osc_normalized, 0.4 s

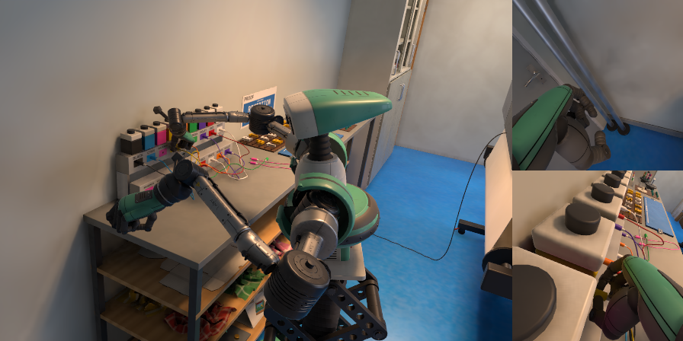R 629 -410 141, 31 -13 -94, -36 -93 1, 0, tips 16 37 106, 19 59 108, 6 45 63, -10 43 56, -22 42 51. L 489 337 222, 24 -11 -96, -89 -41 -18, 13, tips 17 -27 106, 17 -67 108, 6 -43 74, -10 -40 66, -22 -39 60. Base. Camera 109 1122 756, 11 -92 -39, -98 -15 9

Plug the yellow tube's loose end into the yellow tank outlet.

[0.011, -0.001, 0.003, 0.000, 0.000, 0.000, 0.90, -0.015, -0.111, 0.058, -0.017, 0.112, 0.059, 0.000, 0.000, 0.000, 0.000, 0.000, 0.000, 0.000, 0.000, 0.000, 0.000, 0.000, 0.000, 0.000, 0.000, 0.000, 0.74, 0.000, 0.000, 0.000, 0.000, 0.000, 0.000, 0.000, 0.000, 0.000, 0.000, 0.000, 0.000, 0.000, 0.000, 0.000, -0.002, 0.001, -0.001]
